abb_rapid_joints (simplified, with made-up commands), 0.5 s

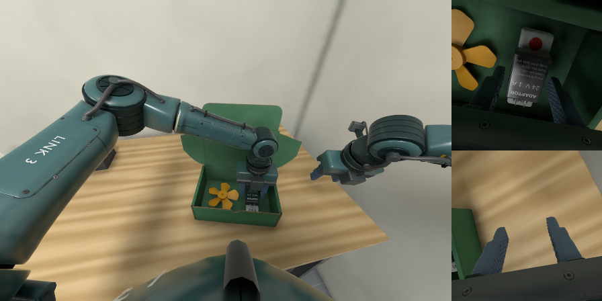R joints 124 66 -125 131 -103 69 -113, 418 -262 133, 38 -1 -92, -2 -100 0, 50. L joints 100 0 -113 88 102 -68 82, 410 -62 43, 0 0 -100, -2 -100 0, 55. Torso joints 316. Base. Head 4 40. Camera 114 6 473, 76 5 -65, 7 -100 0
T_ROB_R: MoveAbsJ [124.1,66.0,-125.1,130.8,-103.0,69.0,-112.8], v10, fine, tool0;
T_ROB_R: g_MoveTo 50.3;
T_ROB_L: MoveAbsJ [100.4,0.4,-112.7,87.7,102.3,-68.5,81.7], v10, fine, tool0;
T_ROB_L: g_MoveTo 55.0;
Set_torso [315.5];
Set_base [0.0,0.0,0.0];
Set_head [3.9,40.2];

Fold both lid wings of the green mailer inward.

T_ROB_R: MoveAbsJ [124.2,65.9,-125.0,130.8,-102.9,69.1,-112.8], v10, fine, tool0;
T_ROB_L: MoveAbsJ [109.8,9.8,-107.2,96.6,108.7,-75.1,80.2], v200, fine, tool0;
Set_base [0.1,0.0,0.0];
